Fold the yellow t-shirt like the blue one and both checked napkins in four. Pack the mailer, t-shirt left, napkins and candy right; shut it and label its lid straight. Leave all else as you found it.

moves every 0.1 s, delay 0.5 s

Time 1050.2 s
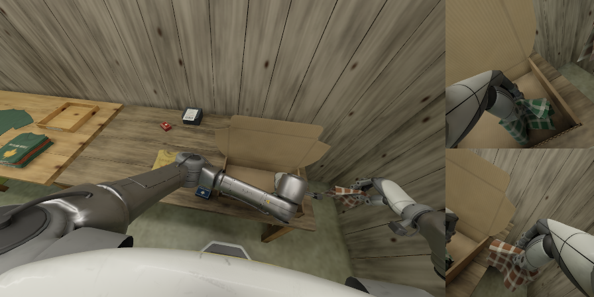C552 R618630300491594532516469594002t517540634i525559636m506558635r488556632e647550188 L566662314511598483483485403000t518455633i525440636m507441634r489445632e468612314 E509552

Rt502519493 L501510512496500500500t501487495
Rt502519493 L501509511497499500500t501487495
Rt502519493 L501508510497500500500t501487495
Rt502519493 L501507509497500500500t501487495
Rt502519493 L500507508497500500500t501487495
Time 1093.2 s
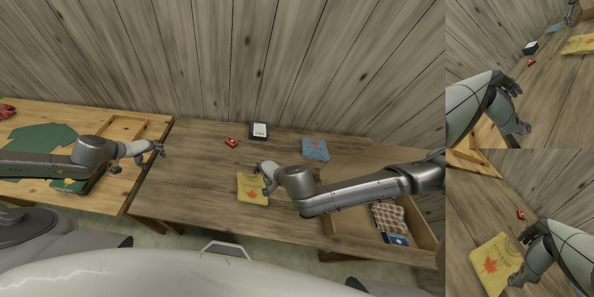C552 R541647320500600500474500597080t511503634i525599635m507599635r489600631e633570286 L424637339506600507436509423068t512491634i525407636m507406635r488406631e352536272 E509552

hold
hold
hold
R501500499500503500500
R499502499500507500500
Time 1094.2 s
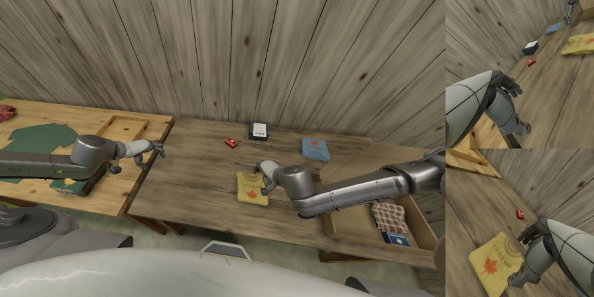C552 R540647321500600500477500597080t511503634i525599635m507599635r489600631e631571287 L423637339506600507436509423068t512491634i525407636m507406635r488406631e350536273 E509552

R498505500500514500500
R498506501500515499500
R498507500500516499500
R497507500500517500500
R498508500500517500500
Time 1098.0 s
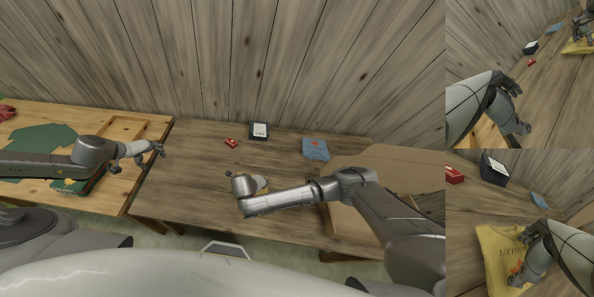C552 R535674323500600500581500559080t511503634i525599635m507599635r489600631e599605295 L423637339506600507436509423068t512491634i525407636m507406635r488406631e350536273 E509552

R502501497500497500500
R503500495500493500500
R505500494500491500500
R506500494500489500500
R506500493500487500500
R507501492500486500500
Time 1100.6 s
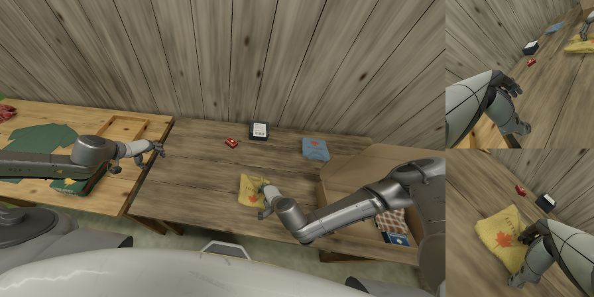C552 R547677309500600501493499600081t511503634i525599635m506600635r489600631e626584287 L423637339506600507436509423068t512491634i525407636m507406635r488406631e350536273 E509552

R501498499500501500500
R500495499500502500500m500497500
R500493499500504500500
R500491499500505500500
R500489499500505500500m500501500
R500488499500505500500m500502500
R500489500500505500500
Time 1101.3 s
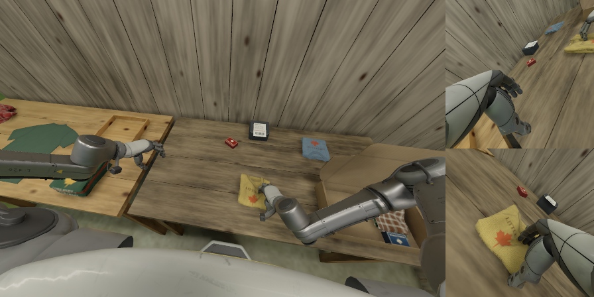C552 R547677308500600501491499600080t511503634i525599635m507599636r489600631e627584287 L423637339506600507436509423068t512491634i525407636m507406635r488406631e350537273 E509552

R499490500501506500500e496499505
R499492500501507500500
R498495500501509500500
R497497502501512499500
R495498503500515499500
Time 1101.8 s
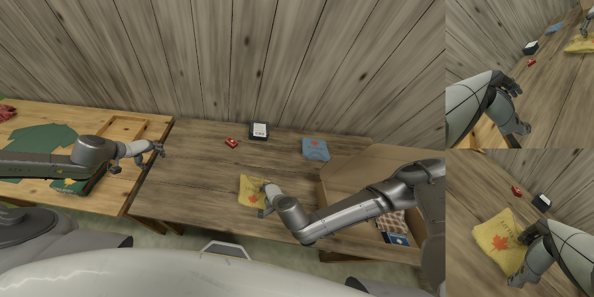C552 R547672308500600500500500600080t511503634i525599635m507598636r489600631e627584287 L423637339506600507436509423068t512491634i525407636m507406635r488406631e350536273 E509552

R494498505501517500500e483517507
R492499507501518499500
R491499509501518499500
R490498509501518499500
R490498508501518499500e478518505
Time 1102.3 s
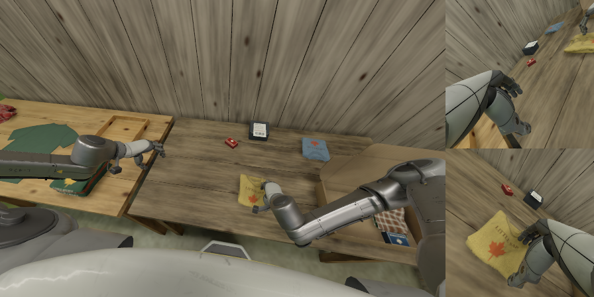C552 R546668309500600502516498599080t511503634i525599635m507599636r489600631e624587288 L423637339506600507436509423068t512491634i525407636m507406635r488406631e350537273 E509552

R491499508501517499500e478516505
R492499507501517500500e479517502
R493499506501517500500e480512505
R495499505501516499500e480499515
R498500503501513499500e483488521
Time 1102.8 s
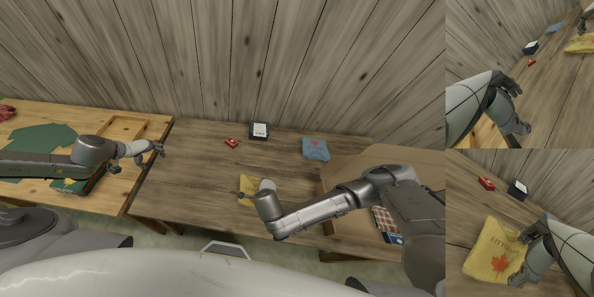C552 R542668313502600502547497588080t511503634i525599635m507599636r489600631e614597291 L423637339506600507436509423068t512491634i525407636m507406635r488406631e350536273 E509552

R500502501501509499500e488488517
R500505500500505500500
R500507499
R501509499500501500500
R501511499
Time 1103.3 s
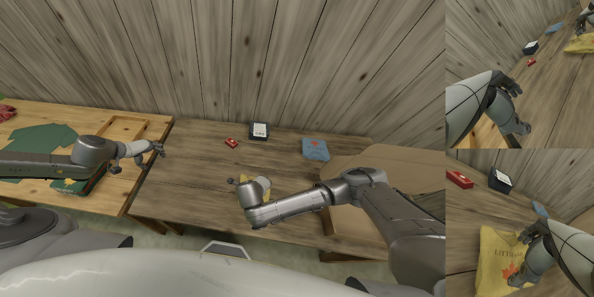C552 R537668318503600502573496568080t511503634i525599635m507599636r489600631e603603294 L423637339506600507436509423068t512491634i525407636m507406635r488406631e350537273 E509552

R500511499500502500500e496503500
R500510499
R500509499
R501507499501501500500
hold
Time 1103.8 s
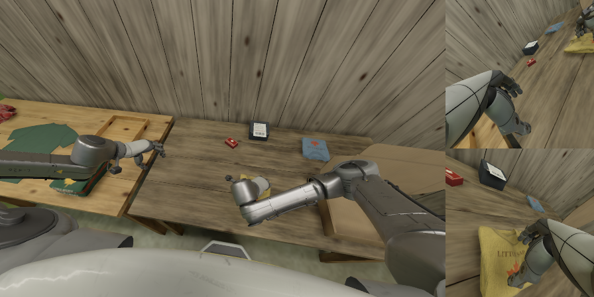C552 R537671318504600503579495561080t511503634i525599635m507599636r489600631e599602298 L423637339506600507436509423068t512491634i525407636m507406635r488406631e350536273 E509552

hold
hold
hold
R501501499
R501502499
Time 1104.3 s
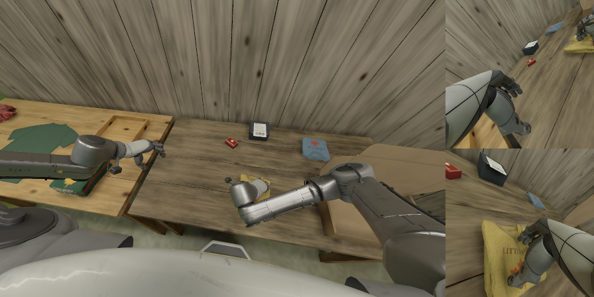C552 R537676318504600503581495559080t511503634i525599635m507599636r489600631e598604297 L423637339506600507436509423068t512491634i525407636m507406635r488406631e350536273 E509552

Rt500501499
R501502499
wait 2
R501502499
hold
R501502499t500501501
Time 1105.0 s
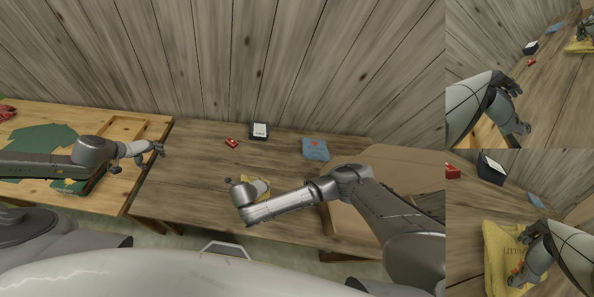C552 R537677318504600503581495559080t511502634i525599635m507599636r489600631e598604297 L423637339506600507436509423068t512491634i525407636m507406635r488406631e350537273 E509552

R501502499500500500500
Rm500500499
R501503499i499499500
R501503499500500500500
hold
hold
Rm499500501
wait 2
Rt500502500
Ri501500500
R502502497500497500500m501499500
R504503496500493500500
R505503495500490500500i500499500
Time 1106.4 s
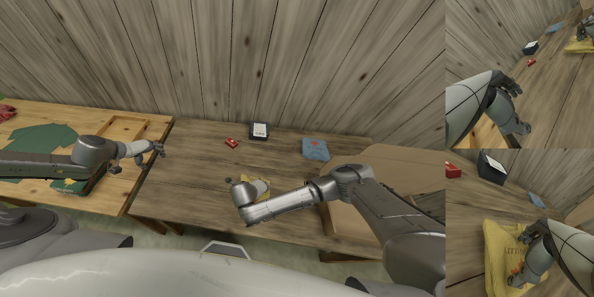C552 R537677319504600503581495559080t511503634i524599635m506600635r489600631e598604297 L423637339506600507436509423068t512491634i525407636m507406635r488406631e350537273 E509552

R506502494500489500500
R507503494501487500500
R507503493501485500500
R508503493500484499500
R509503493500484499500t500500501m500501500
R509503492500483500500
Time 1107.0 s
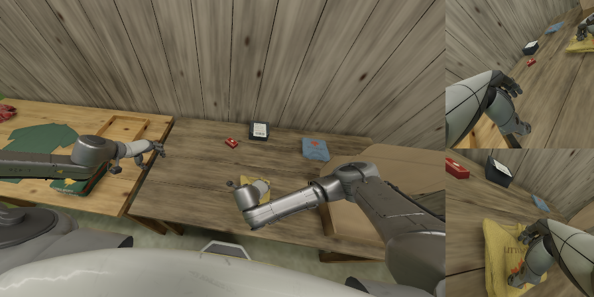C552 R538677317503600503574496567079t511504634i525599635m507599635r489600631e600603297 L423637339506600507436509423068t512491634i525407636m507406635r488406631e350537273 E509552

R508503492500483500500
R509503493500484500500m499501501
R508503493500484500500i500497501m500499501r500498500
R507502493500485500500t500505500i499495501m500497500r500494500
R507502494501487500500t500508500i499493500m500496499r500494500
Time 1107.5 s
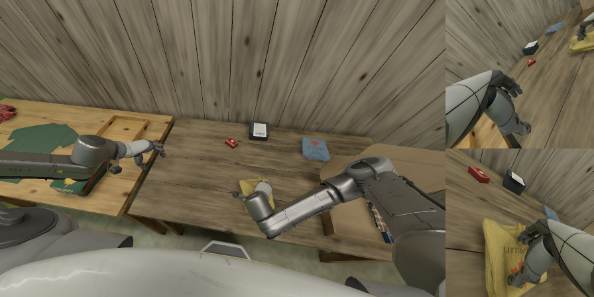C552 R541677315503600504553495585079t511503634i525599635m507599635r489600631e607597297 L423637339506600507436509423068t512491634i525407636m507406635r488406631e350537273 E509552

R506503494501489500500t500507500
R506503495500491500500t500505500i500496500m500497500r500496500
R504503497500494500500t500503500i500497500m500496501r500495500
Rt500501500r500495500
Rm500497500r500496500
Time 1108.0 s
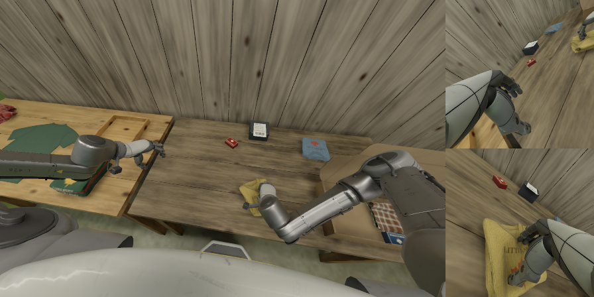C552 R544677312501600504526496596075t511506635i525596636m507598635r489596631e614589296 L423637339506600507436509423068t512491634i525407636m507406635r488406631e350537273 E509552

Rm500497500r500497500
Rt500499500r500497500
hold
hold
R502502498501498500500
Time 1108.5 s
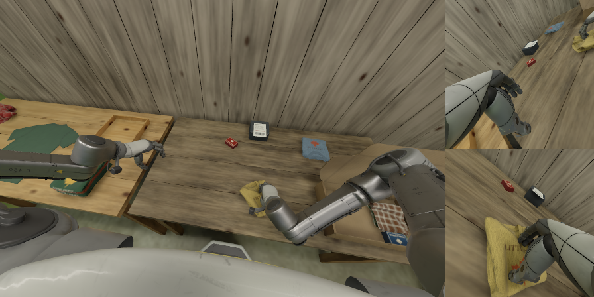C552 R546677311501600504516496599065t512510634i524591636m507593636r489588631e617586295 L423637339506600507436509423068t512491634i525407636m507406635r488406631e350537273 E509552

R503502497501496500500
R505502495501493500500
R505502494501491500500
R505503494500491500500
R505502495500490500500r500499500
R506502494500489500500i501499500
R506502494501489500500
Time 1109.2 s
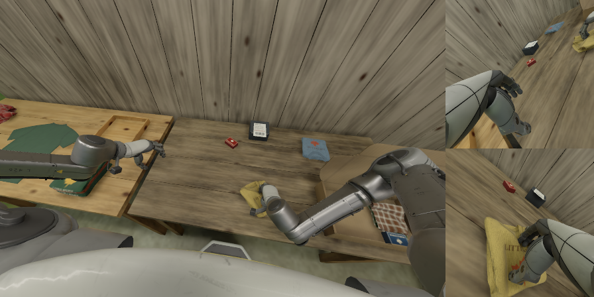C552 R546677310501600504512496599065t512510634i524591636m507591636r489586632e618585295 L423637339506600507436509423068t512491634i525407636m507406635r488406631e350537273 E509552

R506502493501488500500m500499500
R506502493500487501500i500499500
R507502493500487501500r500499500
R507502493500487500500m500499500
R507502493500486500500i500499500
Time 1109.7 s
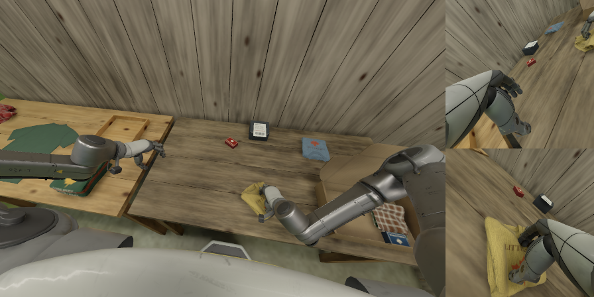C552 R548677308500600504494496600064t512511634i525590636m507591636r489585632e622581294 L423637339506600507436509423068t512491634i525407636m507406635r488406631e350537273 E509552

R507502492500485500500
R507502492501484501500t500499500
R508502492501484501500i500499500m500499500
R508502491500484500500
R508502492500484500500t500499500i500498500m500498500r500499500
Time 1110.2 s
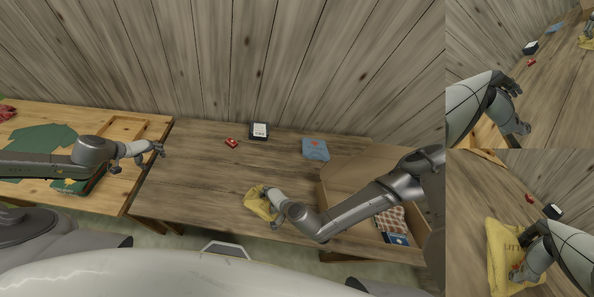C552 R551677305499600504471496596063t512511634i525590636m507591636r489585632e627575291 L423637339506600507436509423068t512491634i525407636m507406635r488406631e350537273 E509552

R508502492500483501500
R508502492500483501500t500499500r500499500
R508501491500483500500t500499500i500498500m500498500r500498500
R508502492500483500500t500499500
R508502492500483501500i500498500
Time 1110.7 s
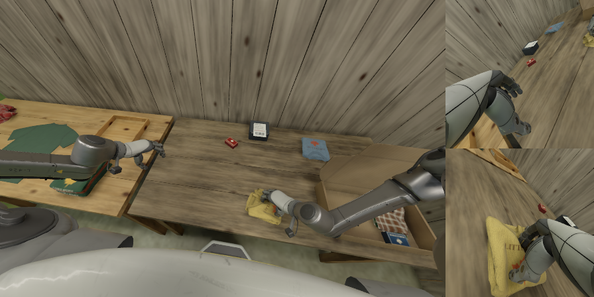C552 R554677302498600504445495583062t512512634i525590636m507590636r489584632e631569288 L423637339506600507436509423068t512491634i525407636m507406635r488406631e350537273 E509552

R508502491500483501500t500499500i500498500m500498500r500499500
R508502491499482501500t500499500r500499500
R506501491499483501500t500499500i500498500r500498500
R507502494500489499500t500499500i500498500m500498500
R505503497t500499500
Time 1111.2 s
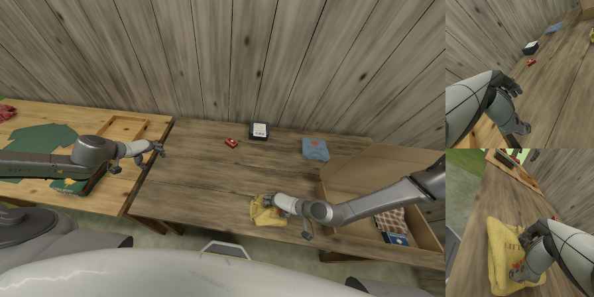C552 R557677298497600504422495562058t513514634i525588636m507588636r489582632e635564285 L423637339506600507436509423068t512491634i525407636m507406635r488406631e350537273 E509552

R500502498t500499501i500498500r500499500
Rm500498500r500498500
Ri500498500
Rt500499500i500498500e506515481
Rt500500499i500498500m500498500r500499500
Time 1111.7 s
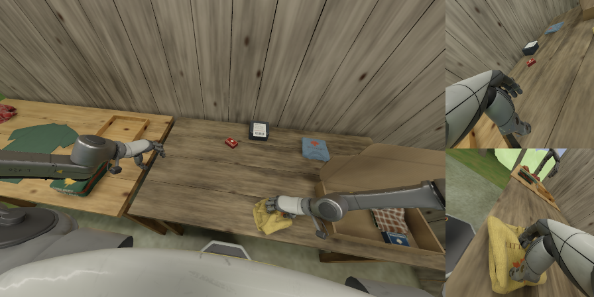C552 R560677295496600502409495540054t513516634i525586636m506586636r489580632e642565273 L423637339506600507436509423068t512491634i525407636m507406635r488406631e350537273 E509552

Rt500501500
Ri500498500r500499500
R499499499500500500500i500499500
R499500498t499494500i500505500m500506500r500508501
R497501497t498487500i500514500m500514500r500516501e502506496
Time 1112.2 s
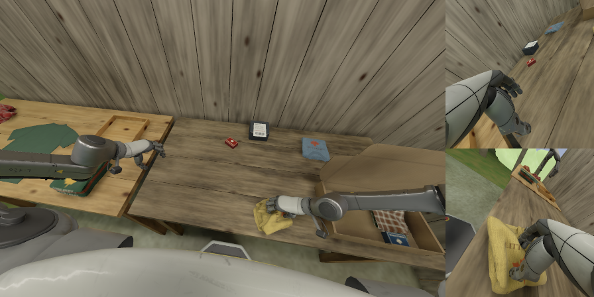C552 R561678295496600501409496540051t513517634i525584636m506584636r489578632e644568268 L423637339506600507436509423068t512491634i525407636m507406635r488406631e350537273 E509552

R497500497t498485500i500517500m500517500r500517500e502505496
R498499497t498486499m500513499r500515499e501502501
Rt498489499m500506499r500509499e500501503
R498499499t499492499r500505499
Rt499494499i500501499
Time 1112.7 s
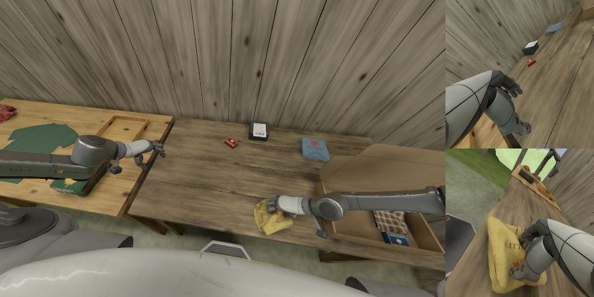C552 R561677295496600502408496540055t513515634i525586636m506587636r489583632e644568267 L423637339506600507436509423068t512491634i525407636m507406635r488406631e350537273 E509552

R499499498
Rt500499500m500500501
hold
Rt500502500
Rt500502501
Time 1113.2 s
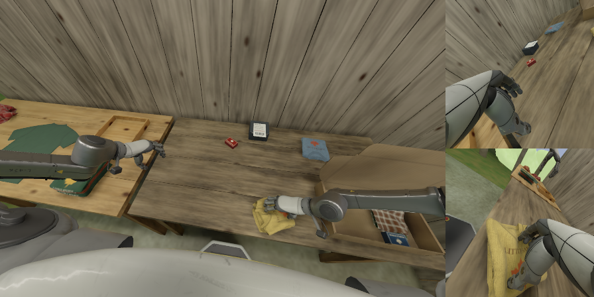C552 R560677295496600502408496540086t510499633i525600636m507601635r489601631e645569266 L423637339506600507436509423068t512491634i525407636m507406635r488406631e350537273 E509552

Rt500502501
Rt500502501
Rt500499500i500497500
Rt500504501i500495501m500499500r500496500
Rt500509501i500493501m500498500r500493500e497495510
Rt500510501i500494501m500498500
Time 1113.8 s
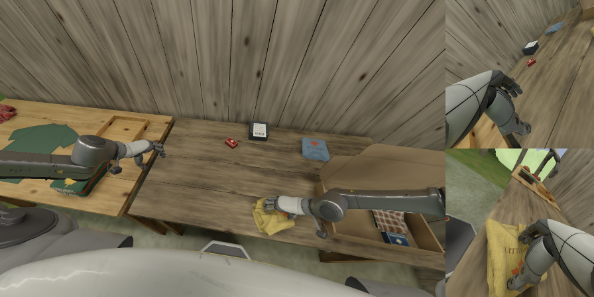C552 R560677294496600502408496540087t510498634i525601635m507601636r489601631e645569265 L423637339506600507436509423068t512491634i525407636m507406635r488406631e350537273 E509552

R498500499t500508500
Rt499503500m500498500r500498500
Rt499500499r500498500
Rt499499499i500500499r500498500
Rt499498499r500498500e494491517
Rt499500500i500499500m500498500r500497500e494491517
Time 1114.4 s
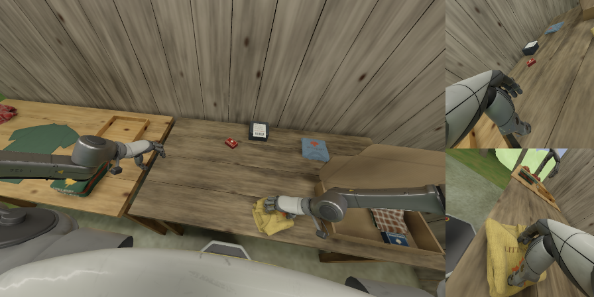C552 R560677295496600502408496540075t511505635i525594636m507600636r489595631e644568268 L423638339506600507436509423068t512491634i525407636m507406635r488406631e350537273 E509552

Rm500497500r500496500
R499501498
hold
R500502498t500499500
hold
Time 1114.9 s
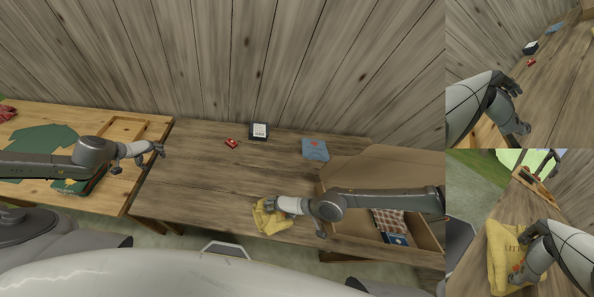C552 R560678295496600502408496540073t511506634i525593635m506598636r489592631e644569267 L423638339506600507436509423068t512491634i525407636m507406635r488406631e350537273 E509552

hold
R499501498500498501500
R500501498500496501500
R501501498500494501500
R502501498500492501500
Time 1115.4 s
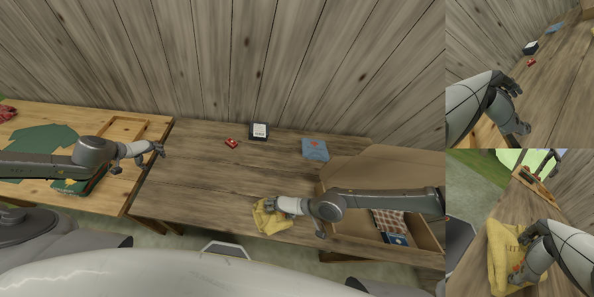C552 R560678295496600502408496540071t511506634i525592636m506596636r489589631e644570266 L423638339506600507436509423068t512491634i525407636m507406635r488406631e350537273 E509552

R503501498500490500500
R503501496500489500500
R503501496500489500500
R504501497500488500500
R504502498500487500500
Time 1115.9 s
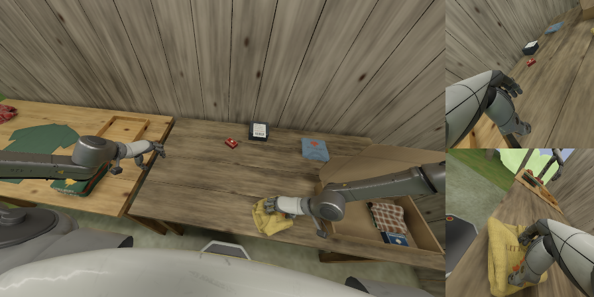C552 R560678294495600502406495534072t511505634i525592636m506595636r489589631e638561281 L423638339506600507436509423068t512491634i525407636m507406635r488406631e350537273 E509552

R503502497500489499500
R502501497500493499500
hold
hold
Re494502504
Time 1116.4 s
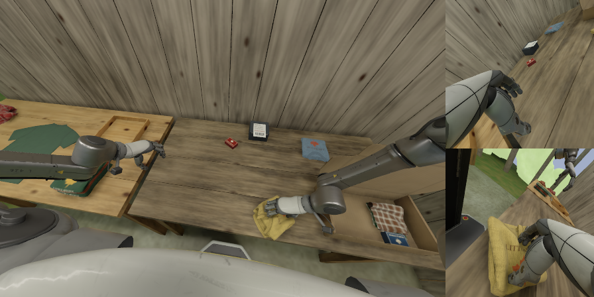C552 R561678293495600501401495514071t511506634i525592636m506595636r489589631e625552298 L423638339506600507436509423068t512491634i525407636m507406635r488406631e350537273 E509552

hold
hold
hold
hold
R501497499500501500500
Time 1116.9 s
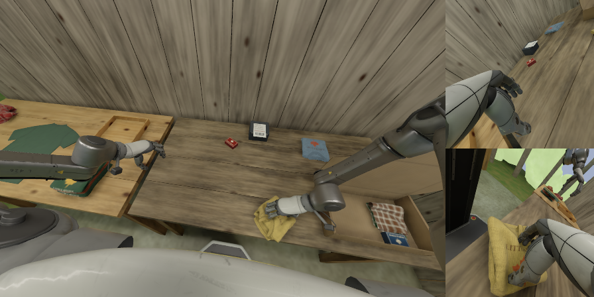C552 R562678292496600501400496506071t511506634i525592636m506595636r489589631e619550304 L423638339506600507436509423068t512491634i525407636m507406635r488406631e350537273 E509552

R501494500500502501500
R501491500500503501500
R501489499500503501500
R500488499500503500500t500499500i500506500m500503500r500510500
R500488499499503500500t499496500i500509500m500506500r500513500
R500488500499503500500
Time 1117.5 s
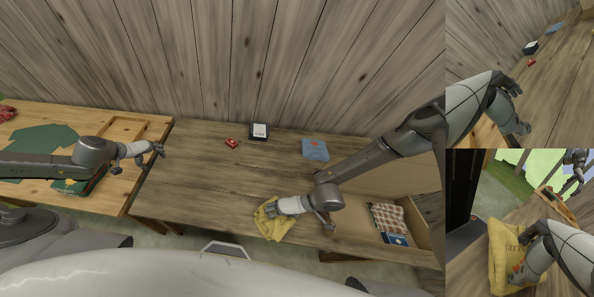C552 R562678292496600501400496506072t511506634i525592636m506595636r489589631e618550304 L423638339506600507436509423068t512491634i525407636m507406635r488406631e350537273 E509552

R500488500500504500500t500497499
R500490499500504500500
R500492498500505501500
R499494499500509501500
R498495499500514500500
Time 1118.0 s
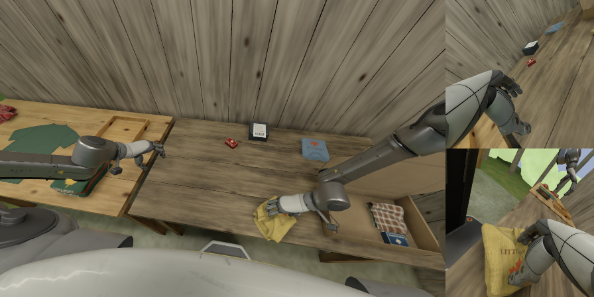C552 R562672292496600500401496512078t511504634i525597636m506598636r489597631e621545302 L423638339506600507436509423068t512491634i525407636m507406635r488406631e350537273 E509552

R499496498500516500500
R499495497500515501500e529518461
R500495497501516501500e508505488
R499497500501518500500e500502500
R498498501501519500500e503507495
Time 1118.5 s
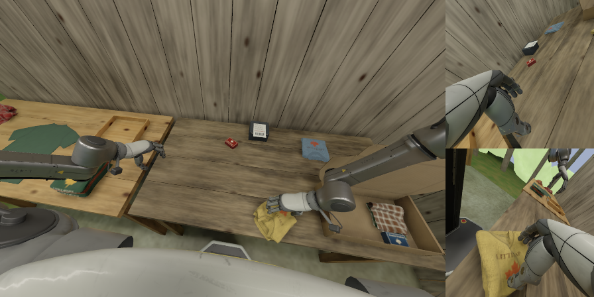C552 R561667293495600500403496523084t511501633i525600636m506601636r489601631e628543295 L423638339506600507436509423068t512491634i525407636m507406635r488406631e350537273 E509552

R499497500501519500500e505511490
R500497498501519500500e506512489
R500497497501518500500e507515486
R500497498501518500500e505517487
R499498499501518499500e505519487
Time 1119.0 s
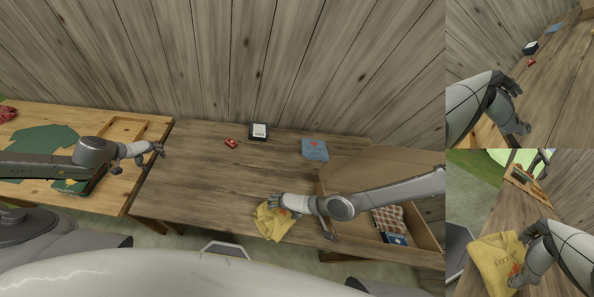C552 R560665293496600500414496551084t510501633i525600636m506601636r489601631e639550281 L423638339506600507436509423068t512491634i525407636m507406635r488406631e350538273 E509552

R498498499501518499500e504521488
R498498499501517500500e504521487
R499498499501516500500e503522486
R500498499501516500500e502522487
R499499499500516500500
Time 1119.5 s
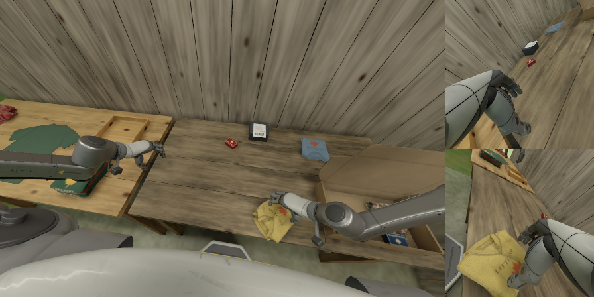C552 R560664293496600502437496577084t510501633i525600636m506601636r489601631e642556275 L423638339506600507436509423068t512491634i525407636m507406635r488406631e350537273 E509552

R498499499500514500500
R499499499501513500500
R499499499501513500500
R499499499500512499500
R499499499500511499500
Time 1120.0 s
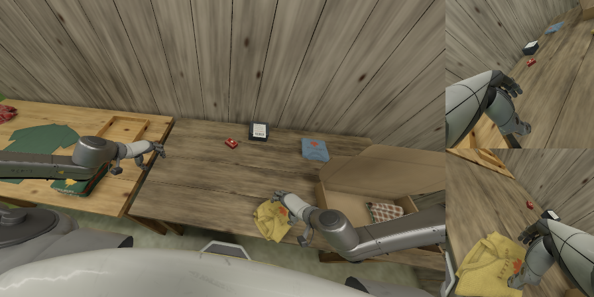C552 R560663293498600503464497593084t510501633i525600636m506601636r489601631e644567267 L423638339506600507436509423068t512491634i525407636m507406635r488406631e350537273 E509552

R499499499501509500500
R500499499501508500500
R500500499500506500500
hold
hold
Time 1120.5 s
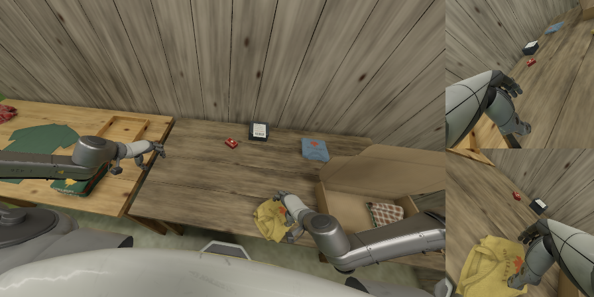C552 R559662293499600503489497599084t510501633i525600636m506601636r489601631e642576267 L423638339506600507436509423068t512491634i525407636m507406635r488406631e350537273 E509552

hold
hold
hold
R501499500
hold
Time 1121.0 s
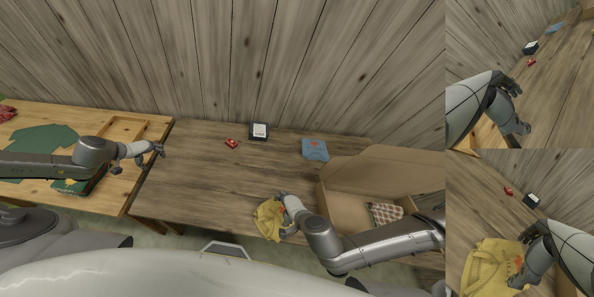C552 R559662293499600503502497600084t510501633i525600636m506601636r489601631e641581267 L423638339506600507436509423068t512491634i525407636m507406635r488406631e350537273 E509552

R501500499
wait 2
R500504499
R500508498
R500512498500501500500e495507504
R499514498
R499516498499501500500
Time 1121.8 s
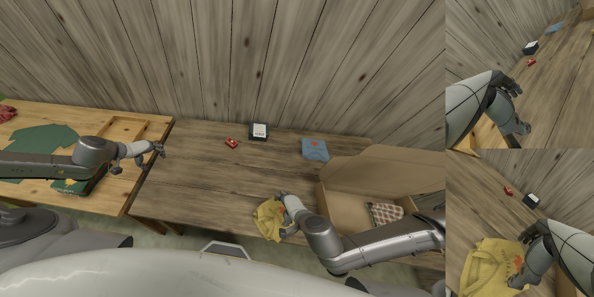C552 R559662293499600503501497600084t510501633i525600636m506601636r489601631e641580267 L423638339506600507436509423068t512491634i525407636m507406635r488406631e350537273 E509552

R499516497499502500500
R499516497
R499515497500501499500
R499513498e494508504
R499510499499501500500
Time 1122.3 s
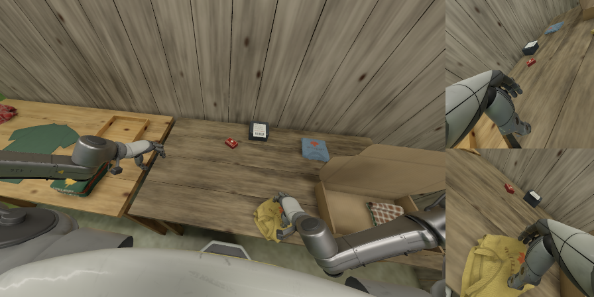C552 R559668293499600503502497600084t510501633i525600636m506601636r489601631e639583268 L423638339506600507436509423068t512491634i525407636m507406635r488406631e350537273 E509552

R500505499
hold
Rt500500501
hold
hold
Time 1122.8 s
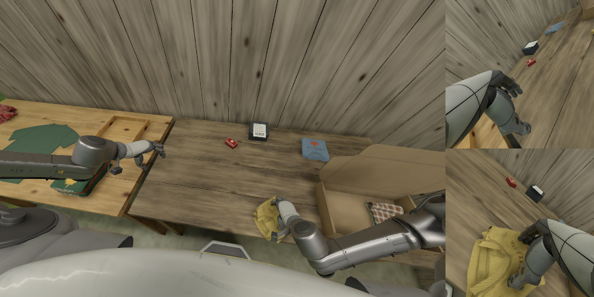C552 R558677292500600502505498600084t511501633i525600636m506601636r489601631e636589268 L423638339506600507436509423068t512491634i525407636m507406635r488406631e350537273 E509552

Rm500500499
R500501499
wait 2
Rt500500499
hold
R501501499m500499501
hold
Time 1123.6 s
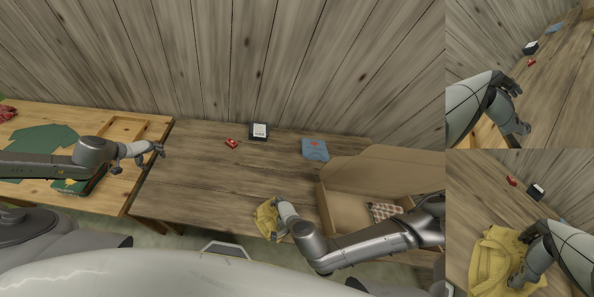C552 R558677292500600501505499600084t510501634i525601636m506601635r489601631e636590268 L423638339506600507436509423068t512491634i525407636m507406635r488406631e350537273 E509552

R501501498501499500500
R501500497501496500500i500500499
R501501496500494500500
R502501495500492500500
R502501495500491500500
R502501495500490501500t500499501i500500501
R502500494500489501500
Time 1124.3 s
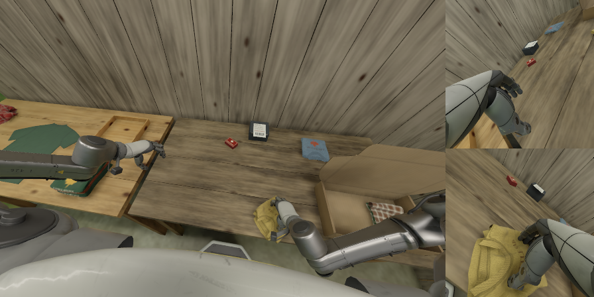C552 R558678292500600501505499600084t511501633i525601636m506601636r489601631e636590268 L423638339506600507436509423068t512491634i525407636m507406635r488406631e350537273 E509552

R503501493500489500500
R502501493500488500500
R502501494500487500500
R503501493500487501500
R503501493500487501500
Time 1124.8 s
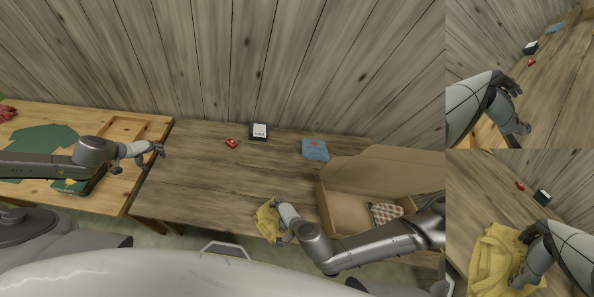C552 R558678290500600502490498599084t511501634i525601635m506601636r489601631e638586267 L423638339506600507436509423068t512491634i525407636m507406635r488406631e350537273 E509552

R503501493500486500500
R503501493500486500500t500500499m500500499
R503501493500487500500
R503501493500488501500t500499499i501499499
R502501494500488501500
